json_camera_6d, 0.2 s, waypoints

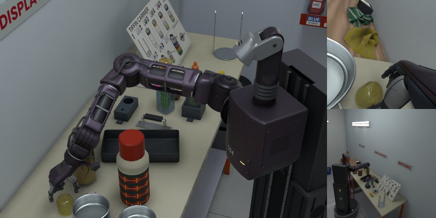R -302 260 1515, 1 80 60, -89 28 -37, 44, tips 12 1 104, 12 79 105, 5 36 62, -9 34 56, -18 33 50. Base. Camera 2030, -1 -80 -60
{"arm": {"position": [-0.302, 0.260, 1.515], "rotation": [0.465, 0.524, -0.714, -0.885, 0.284, -0.368], "gripper": 0.044, "thumb": [0.012, 0.001, 0.104], "index": [0.012, 0.079, 0.105], "middle": [0.005, 0.036, 0.062], "ring": [-0.009, 0.034, 0.056], "little": [-0.018, 0.033, 0.050]}, "base": [0.000, 0.000, 0.000]}

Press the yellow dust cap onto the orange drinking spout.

{"arm": {"position": [-0.302, 0.279, 1.529], "rotation": [0.453, 0.525, -0.720, -0.891, 0.273, -0.362], "gripper": 0.033, "thumb": [0.012, 0.009, 0.104], "index": [0.012, 0.072, 0.105], "middle": [0.006, 0.037, 0.062], "ring": [-0.009, 0.034, 0.056], "little": [-0.017, 0.033, 0.050]}, "base": [0.000, 0.000, 0.000]}
